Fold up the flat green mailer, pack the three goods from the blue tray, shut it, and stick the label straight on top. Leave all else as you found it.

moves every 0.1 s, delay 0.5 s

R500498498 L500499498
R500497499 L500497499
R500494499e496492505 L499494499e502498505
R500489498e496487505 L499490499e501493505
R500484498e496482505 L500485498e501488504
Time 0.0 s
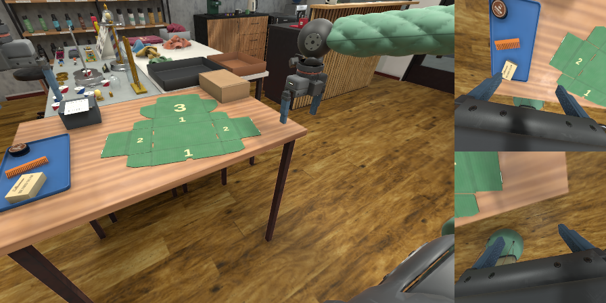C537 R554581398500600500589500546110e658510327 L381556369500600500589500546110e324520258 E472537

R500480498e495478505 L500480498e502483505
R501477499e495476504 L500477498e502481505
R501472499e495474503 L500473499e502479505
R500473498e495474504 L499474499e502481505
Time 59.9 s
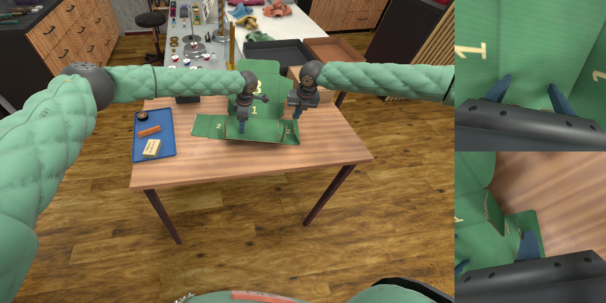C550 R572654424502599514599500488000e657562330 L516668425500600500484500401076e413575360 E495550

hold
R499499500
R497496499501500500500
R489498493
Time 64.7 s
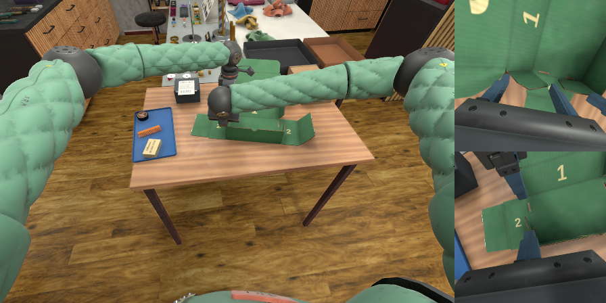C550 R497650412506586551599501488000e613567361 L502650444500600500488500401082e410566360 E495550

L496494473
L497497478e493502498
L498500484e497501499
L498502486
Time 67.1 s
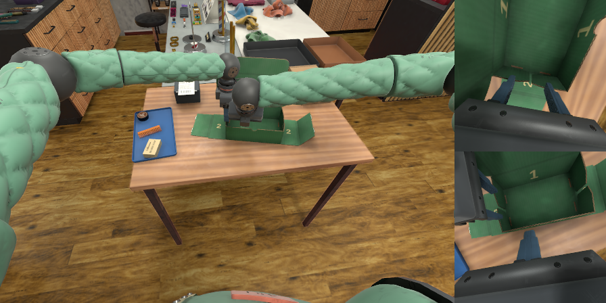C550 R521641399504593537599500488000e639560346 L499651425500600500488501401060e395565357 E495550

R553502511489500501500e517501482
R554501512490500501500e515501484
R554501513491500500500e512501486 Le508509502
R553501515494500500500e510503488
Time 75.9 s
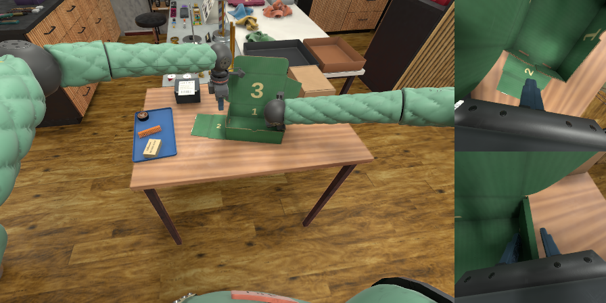C550 R560664425535576555593464491040e645575340 L490643426500600500521500402000e389561356 E495550

L465520511499464500500e491514494
L466526511500466500500e493517495
L471525510500472500500
L479518508500479500500
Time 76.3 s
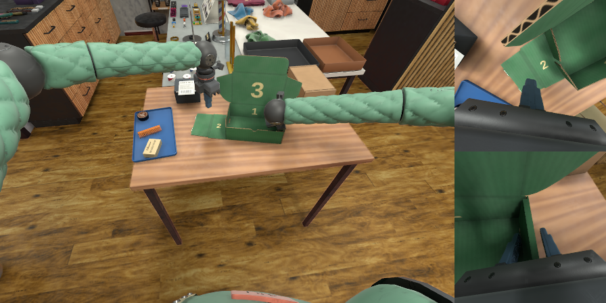C550 R561663425535576555593464491040e646575340 L477644431500600500568500426000e381561352 E495550

L489510504500489500500
hold
hold
L500499499
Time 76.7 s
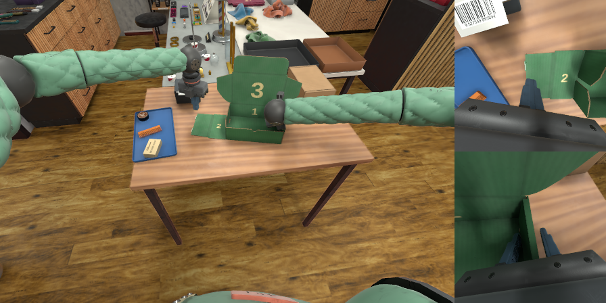C550 R561663425535576555593464491040e646575340 L463652435501600500595499469000e376565349 E495550

hold
hold
L501500500
hold
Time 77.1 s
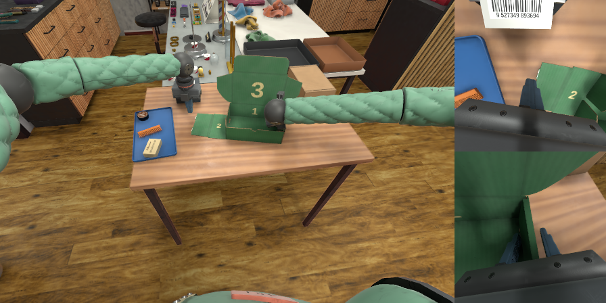C550 R561663425535576555593464491040e646575340 L458657438501600500599499489000e374568348 E495550

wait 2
L502511499
L503522499
L503525499500500501500
L501518500e512512504
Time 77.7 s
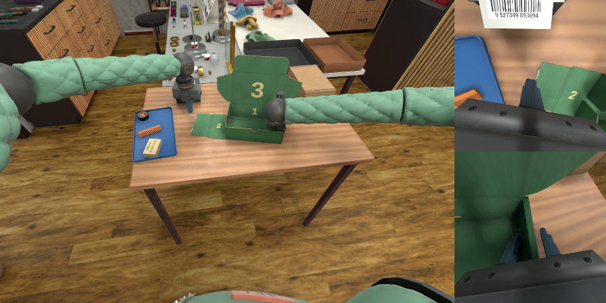C550 R561663425535576555593464491040e646575340 L458657438501600500599499488000e374568348 E495550

L500512500e509506503
L500508499e507506502
L503504498
L506499498501500500500
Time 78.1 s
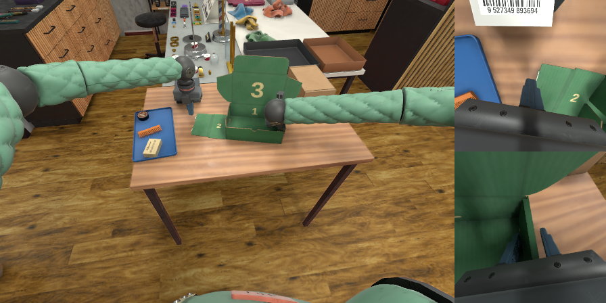C550 R561663425535576555593464491040e646575340 L458663438500600500599499488000e376572349 E495550

L507492498503500499500
L506482499506500499500
L509475498509500498500
L512473497510500498500
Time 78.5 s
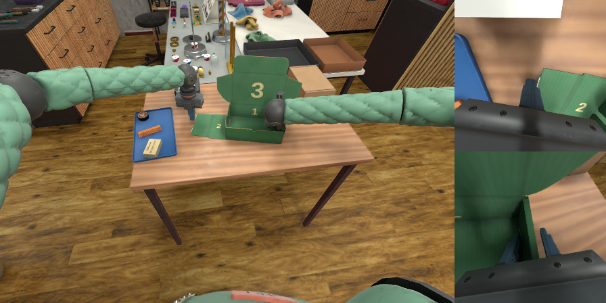C550 R561664425535576555593464491040e646575340 L459668438500600500599500488000e377574349 E495550

L518474497e502490502
L522476496502501499500e511492507
L527481496e516495509
L530486496e519498510
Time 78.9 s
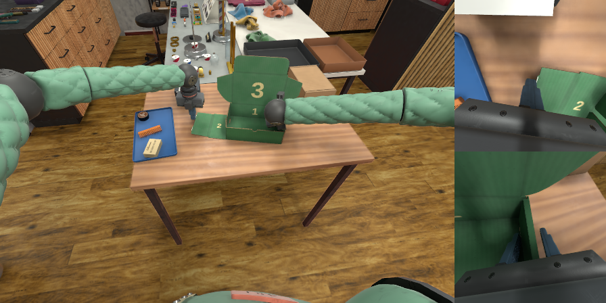C550 R561664425535576555593464491040e646575340 L460666438500600504599501489000e376572348 E495550

L532492496500500499500
L530496496
L528500496
L526503496
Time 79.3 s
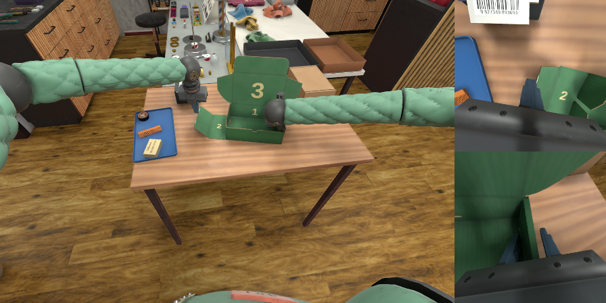C550 R561664425535576555593463492040e646575340 L467654437501599514599501489000e375566349 E495550

L522507496
L516507497e516505506
L492500500500500498500
L467492503500500497500
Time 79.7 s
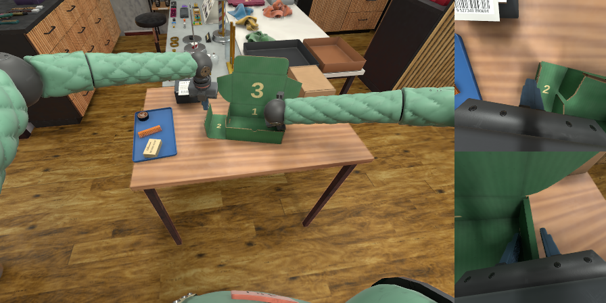C550 R561664425535576555593463491040e645575340 L477651436502599514599500489000e380565352 E495550

L453495505500500496500
L452502505500500496500e470507484
L462506503499500497500e481507489
L475504502499500498500e489506493
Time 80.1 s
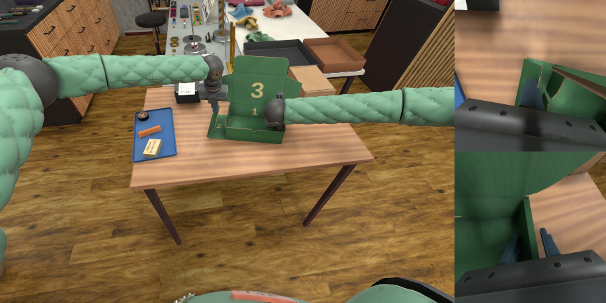C550 R561664425535576555593463491040e645575340 L486654435502599514599500489000e387567354 E495550

L487503501500500499500
L496501500
hold
hold
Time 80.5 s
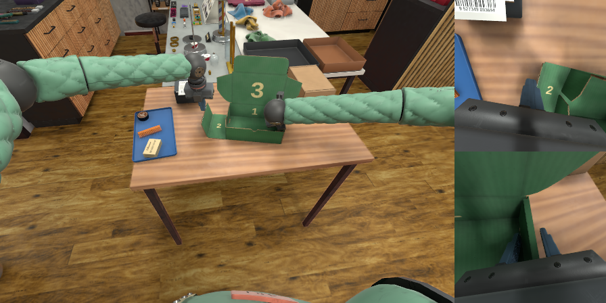C550 R561664425535576555593463492040e646575340 L468653437507599514599494489000e372567347 E495550

L500514500
L501529500
L506533499
L512524499e516515506
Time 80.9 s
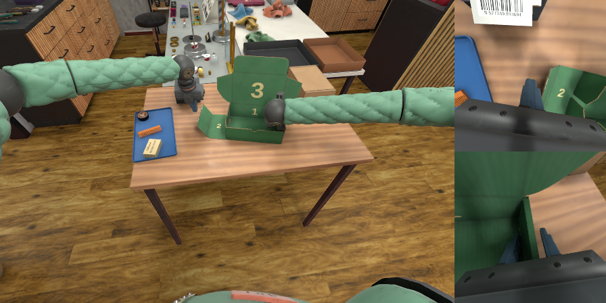C550 R561664425535576555593463491040e646575340 L463655437509599513599493489000e370568346 E495550

L516514497e517511507
L518505497e516506507
L523501496e519505509
L524500496
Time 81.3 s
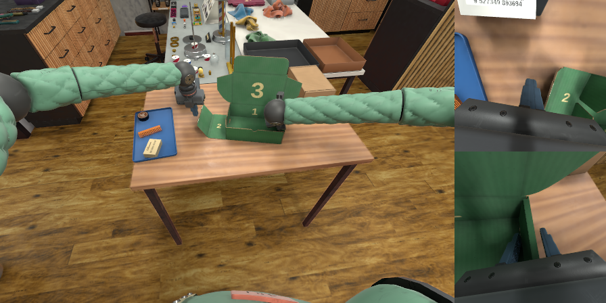C550 R561664425535576555593463491040e646575340 L464663438508599513599493489000e371572346 E495550

L521499497
L516498498500500499500
L508494499501500497500
L504488499502500494500
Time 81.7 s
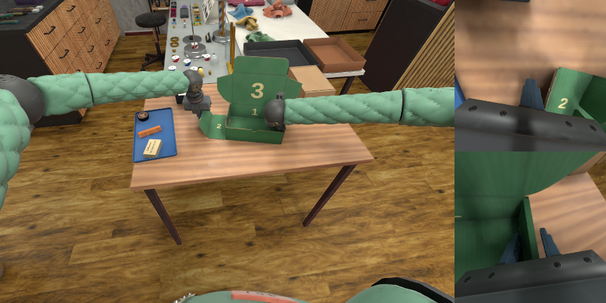C550 R561664425535576555593463491040e646575340 L471668437508599513599493489000e376576348 E495550

L505480499505499491500
L508475498509499489500e482499491
L512474497511498488500
L514475497512497487510
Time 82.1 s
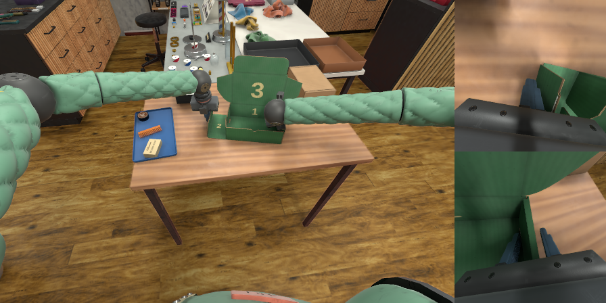C550 R561664425535576555593463491040e645575340 L478668436509599513599493489000e381576350 E495550

L515478496512496486500
L514482497512496486525
L513486497512495486500
L514487497512495485510
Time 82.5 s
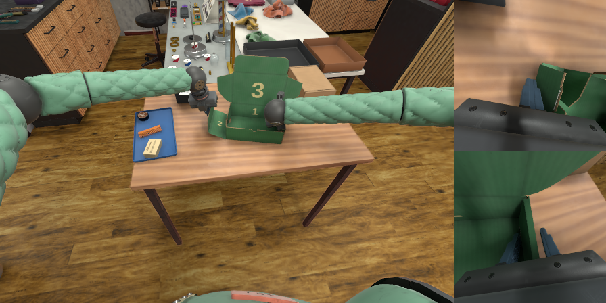C550 R561664425535576555593463491040e646575340 L480660436521595522598481489000e375575347 E495550

L516488496511495486500
L520490496510495487504e499525492
L526496496506496489500e508525497
L529502495503498492500e516523503
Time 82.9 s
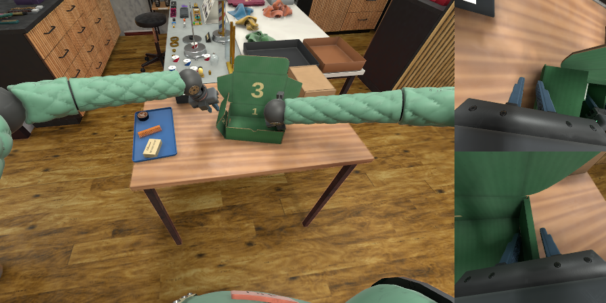C550 R561664425535576555593463491040e646575340 L486651435538583542592463490025e365579341 E495550

L525507496502499501500e520513509
L518511497502500510500
L511511498502500516500
L506511499502500518500
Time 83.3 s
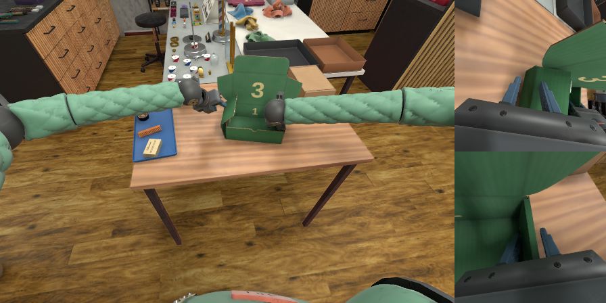C550 R561664425535576555593463491040e646575341 L493647434548569554585449490038e362587337 E495550

L503511499502500519500
L501512499501500519500e526487518
L498512499502500520500e526485518
L494510500502500520505
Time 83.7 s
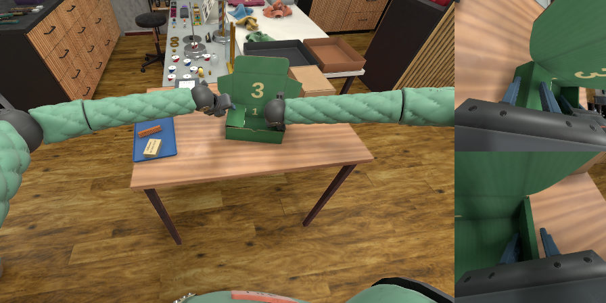C550 R561664425535576555593463491040e646575341 L502650433544569557588453490039e369592339 E495550

L491509500502500520500
L489508501502500519500
L490507501502500519500
L491506501502499519500e525490512
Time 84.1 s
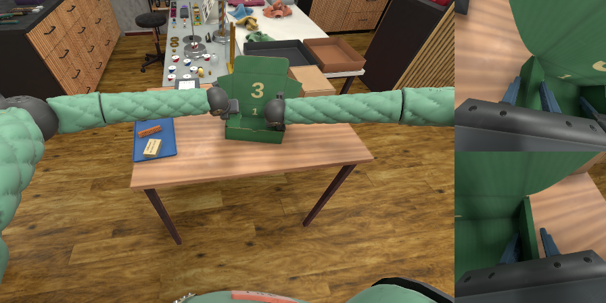C550 R561664425535576555593463491040e645575341 L503655433524577559597479488039e378588346 E495550

L491507501502499520500e529489513
L492506501502499519500
L493507500501499514500
L495508500500499509494
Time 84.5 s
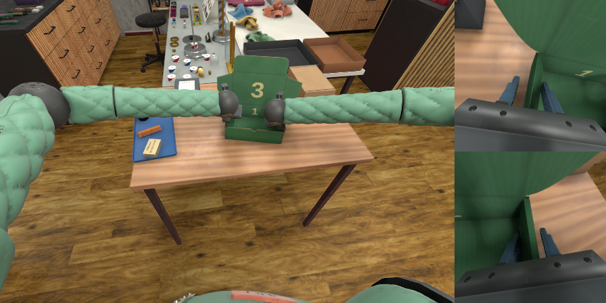C550 R561664425535576555593463491040e645575341 L500659433500578563599510488045e387581352 E495550

L495506500
L497506500500500502500
L497507500
L497508500
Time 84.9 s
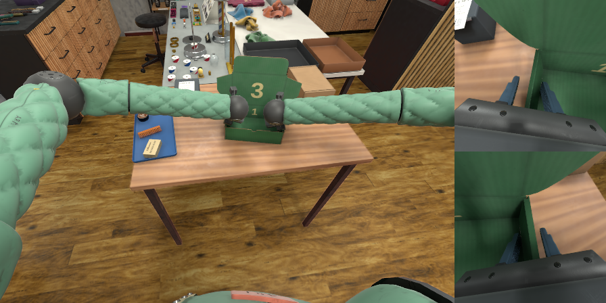C550 R560664425535576555593463491040e645575341 L498661433482574565594532489044e395578356 E495550

L497510501
L497512501
L497513501
L496515501
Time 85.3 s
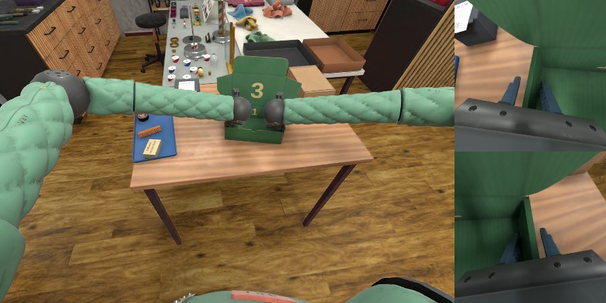C550 R560664426535576555593463491040e644575341 L497662433478574564592537489040e398578357 E495550

hold
hold
hold
R501501501505501499510 L498502501503500499511e503502501
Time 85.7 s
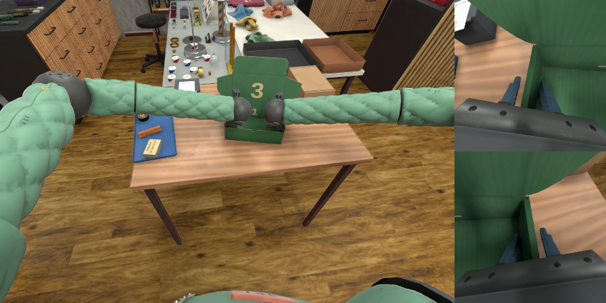C550 R560664426535576555593463491040e644575342 L498664434478574563592537488039e399579358 E495550

R499491501505501501500 L500492501503500498500e500497501
R497484501505501504500 L502485501503499495500e495498499
R496478500504501508500 L504478500501499491500e490497497
R493468498501501513500 L506468497498499487500e486494496
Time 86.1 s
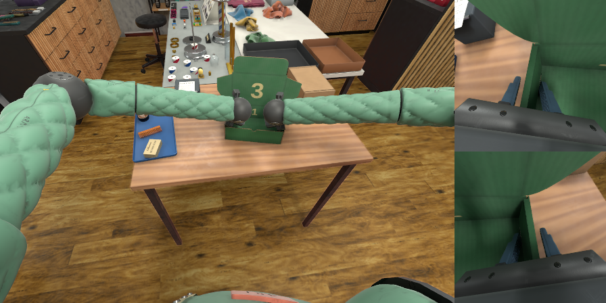C550 R560664426535576555593463491040e644575342 L498664434478575562592537488039e399579358 E495550

R493461497498501516500 L505461496494499484503
R496462497495497516500e517486486 L500465496489498486500
R501468497494493514500e518485484 L493474496485498489507
R504476497494488510500 L489484495483499493500
